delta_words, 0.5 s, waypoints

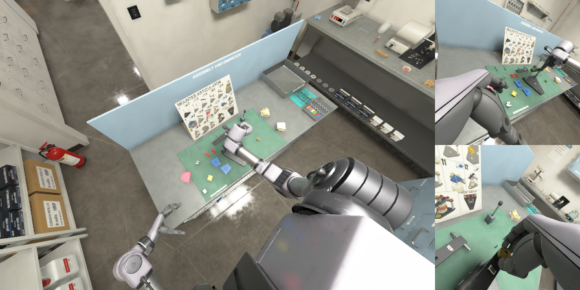R 149 814 443, 1 100 3, 60 -3 80, 18, tips 14 30 124, 22 64 125, 5 62 125, -12 42 56, -28 40 51. L -165 718 -37, 82 55 16, 32 -21 -92, 96, tips 15 12 123, 26 -105 124, 5 -106 125, -16 -106 122, -40 -102 103. Base. Head -48 66. Camera 962, 0 91 41, 100 0 0

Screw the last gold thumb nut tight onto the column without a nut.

R down 1 away 1 cw 32 tipright 1 close 15t503515496i499492498m500493497r500501500l500501500 L away 1i500500500m500500500 B500500500
